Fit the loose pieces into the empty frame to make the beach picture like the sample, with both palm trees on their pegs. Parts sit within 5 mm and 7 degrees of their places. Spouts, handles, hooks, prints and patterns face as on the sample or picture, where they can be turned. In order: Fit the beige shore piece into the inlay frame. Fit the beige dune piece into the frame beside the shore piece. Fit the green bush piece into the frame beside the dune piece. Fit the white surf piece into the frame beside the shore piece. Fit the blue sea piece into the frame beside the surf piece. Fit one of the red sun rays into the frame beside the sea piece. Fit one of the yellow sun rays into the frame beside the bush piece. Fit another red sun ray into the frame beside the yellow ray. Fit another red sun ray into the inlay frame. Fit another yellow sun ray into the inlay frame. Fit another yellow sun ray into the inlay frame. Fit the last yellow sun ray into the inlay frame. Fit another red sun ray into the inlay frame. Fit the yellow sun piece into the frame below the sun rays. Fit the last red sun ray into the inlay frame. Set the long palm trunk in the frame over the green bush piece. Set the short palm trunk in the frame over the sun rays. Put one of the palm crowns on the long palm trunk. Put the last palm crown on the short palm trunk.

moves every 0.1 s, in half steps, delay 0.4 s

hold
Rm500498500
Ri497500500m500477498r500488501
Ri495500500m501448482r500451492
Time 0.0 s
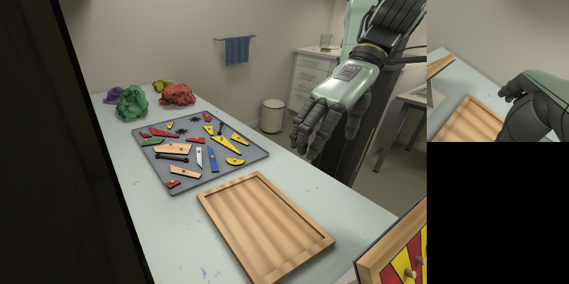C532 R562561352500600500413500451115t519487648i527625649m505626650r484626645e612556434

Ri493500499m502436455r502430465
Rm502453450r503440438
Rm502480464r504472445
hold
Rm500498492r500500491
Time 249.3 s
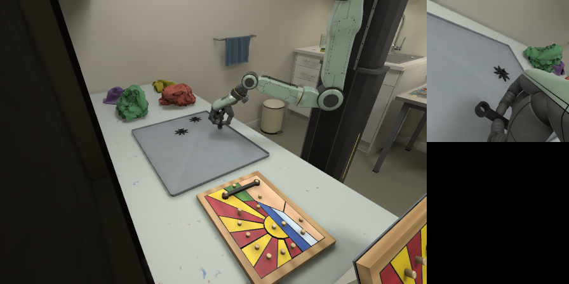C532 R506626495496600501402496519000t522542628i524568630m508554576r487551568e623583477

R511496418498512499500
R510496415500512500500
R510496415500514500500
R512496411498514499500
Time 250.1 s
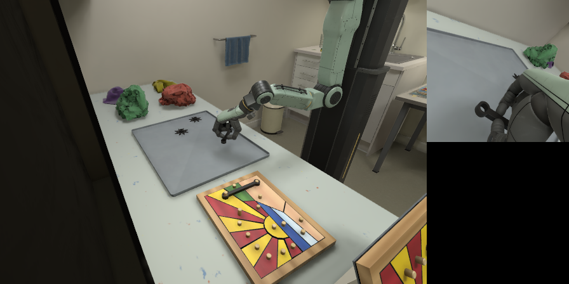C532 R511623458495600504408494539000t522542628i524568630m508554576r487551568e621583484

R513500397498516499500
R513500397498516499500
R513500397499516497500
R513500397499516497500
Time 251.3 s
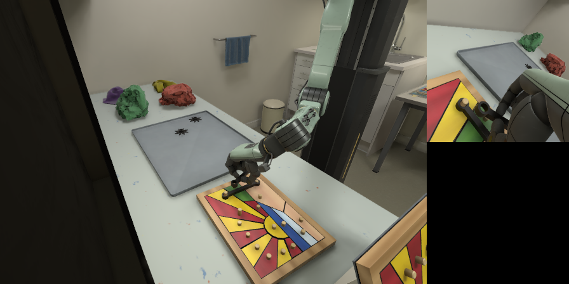C532 R521623390496600506429492570000t522542628i524568630m508554576r487551568e591574443

R502508479498504499500
R502506490
hold
hold
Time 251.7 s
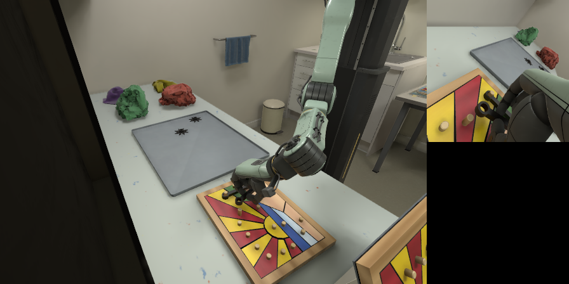C532 R523625373496600507436492576000t522542628i524568630m508554576r487551568e586564426

R499500502
hold
hold
hold
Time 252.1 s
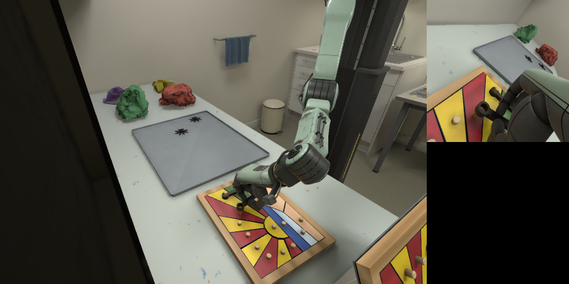C532 R524626370496600506437493577000t522542628i524568630m508554576r487551568e585562423

R499502502501500503500
R500506504503500503500
R500506504
hold
R500502500
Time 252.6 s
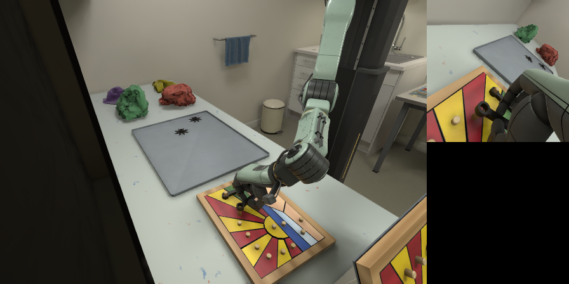C532 R524626370497600506437493577000t522542628i524568630m508554576r487551568e585562423

hold
hold
hold
Rt502508497r500501499
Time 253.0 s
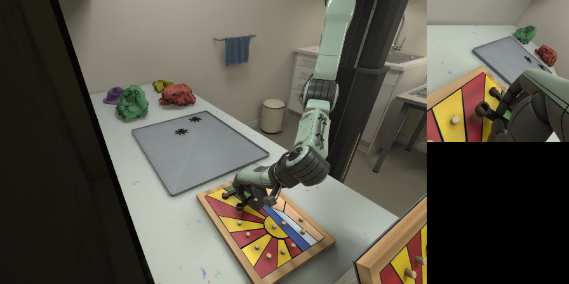C532 R524627371495600507437491577000t522542628i524568630m508554576r487551568e585562423

hold
R500502500
R500506500
R500510500
R500510500
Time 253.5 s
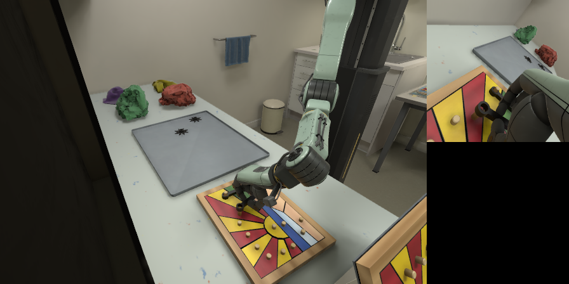C532 R524627371495600507437491577000t522542628i524568630m508554576r487551567e585562423

R500508500
R500508500
R500510500
R500510500
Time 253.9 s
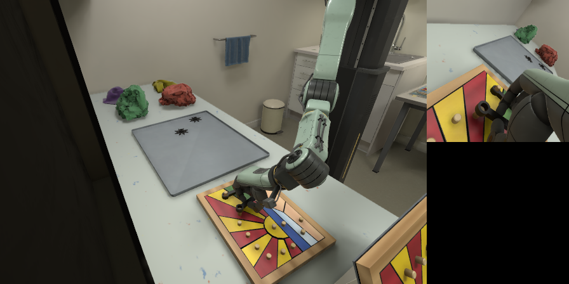C532 R524629371495600507437491577000t522542628i524568630m508554576r487552567e585562423

R500508500
R500508500
R500508500
R500506500
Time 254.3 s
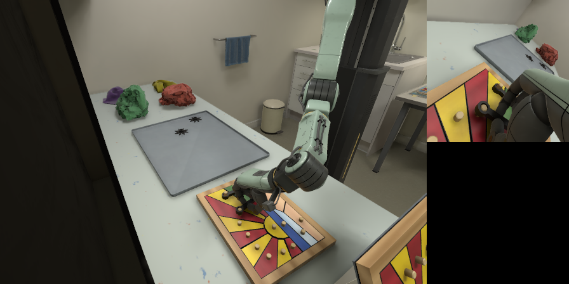C532 R524631371495600507437491577000t522542628i524568630m508554576r487552567e585561422

R500506500
hold
R500502500
hold
